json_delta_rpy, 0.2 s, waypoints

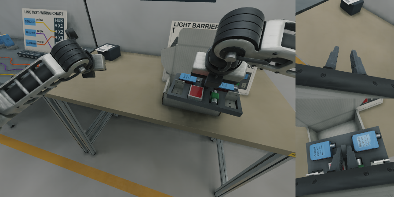R 483 -117 164, 57 -13 -81, -23 -97 0, 11. L 536 303 148, 77 28 -58, 34 -94 0, 30. Base. Head 10 42. Camera 123 15 393, 73 13 -67, 17 -98 0

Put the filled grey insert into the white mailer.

{"right": {"position": {"x": -0.7, "y": 0.1, "z": 1.2}, "grip": 0.00}, "left": {"position": {"x": -0.5, "y": -0.3, "z": 0.4}, "rotation": {"roll": 0.0, "pitch": -0.1, "yaw": 0.0}}, "base": {"forward": 43.9, "left": -2.4, "turn_left": -5.7}}
